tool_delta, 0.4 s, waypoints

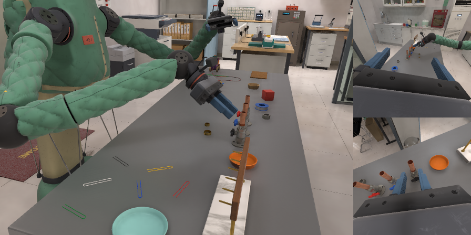R 163 292 761, 72 57 -39, -48 0 -88, 31. L 204 93 1299, -2 7 -100, -98 21 3, 110. Camera 387, 1 38 92, 100 -2 0

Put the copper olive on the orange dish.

R505501537500500500499 L500500500500500500500
